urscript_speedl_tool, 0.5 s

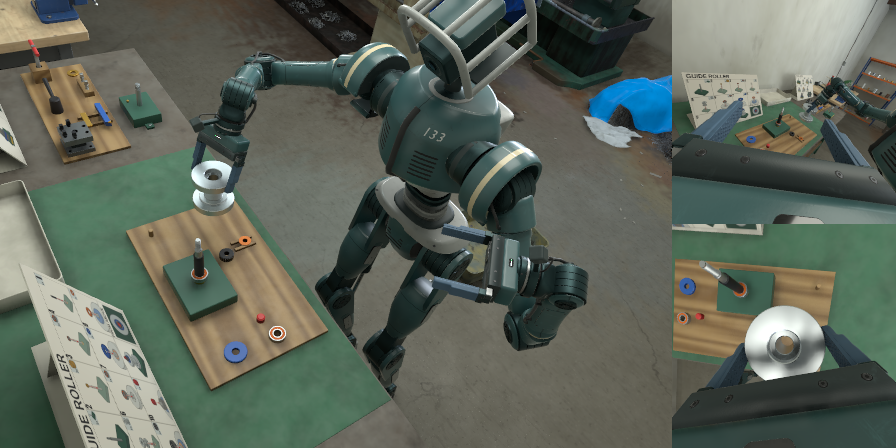R -158 880 950, -22 93 -30, -80 0 60, 99. L 294 672 593, -96 7 26, 25 -6 97, 110. Base. Camera 1095, 11 72 69, 99 -15 0

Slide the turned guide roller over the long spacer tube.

speedl(in_tool([0.193, -0.095, -0.077, 0.12, 0.00, -0.28]), a=5) # right
rq_move(48) # right
speedl(in_tool([0.000, 0.000, 0.000, 0.00, 0.00, 0.00]), a=5) # left
rq_move(0) # left
set_base([0.000, 0.000, 0.000])
